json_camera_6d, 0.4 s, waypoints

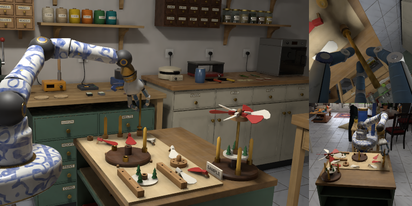R -65 14 1595, 26 79 55, 59 -58 56, 26, tips 0 -22 147, 18 10 146, -18 10 146. Base. Camera 519, 4 -97 -22
{"arm": {"position": [-0.065, 0.014, 1.595], "rotation": [-0.767, -0.180, 0.616, 0.588, -0.583, 0.561], "gripper": 0.026, "thumb": [0.000, -0.022, 0.147], "index": [0.018, 0.010, 0.146], "middle": [-0.018, 0.010, 0.146]}, "base": [0.000, 0.000, 0.000]}

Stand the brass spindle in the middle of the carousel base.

{"arm": {"position": [-0.065, 0.014, 1.595], "rotation": [-0.767, -0.180, 0.616, 0.588, -0.583, 0.561], "gripper": 0.016, "thumb": [0.000, -0.015, 0.147], "index": [0.014, 0.008, 0.146], "middle": [-0.014, 0.008, 0.147]}, "base": [0.000, 0.000, 0.000]}
